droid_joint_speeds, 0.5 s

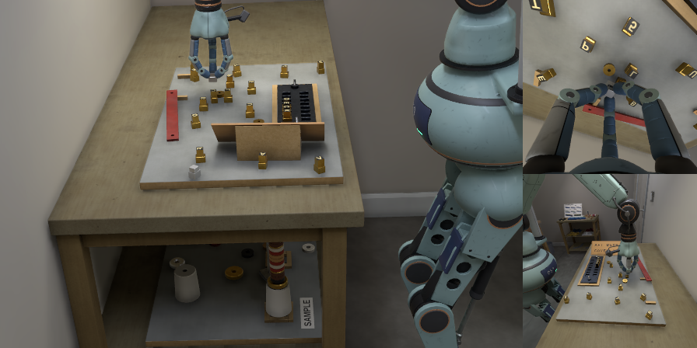R joints 10 41 86 1 47 -101, 563 -100 85, 2 -1 -100, -1 100 -1, 12, tips 0 -13 146, 13 7 147, -13 7 147. Torso joints 316. Base. Camera 390 1538 722, 4 -87 -49, -100 -2 -4

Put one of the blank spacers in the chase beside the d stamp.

[-0.16, -0.46, 0.94, 0.00, -0.48, 0.14, 1.00, 0.000, 0.000, 0.000, 0.000, 0.000, 0.000, 0.001, 0.003, 0.002, 0.000, 0.000, 0.000, 0.000]
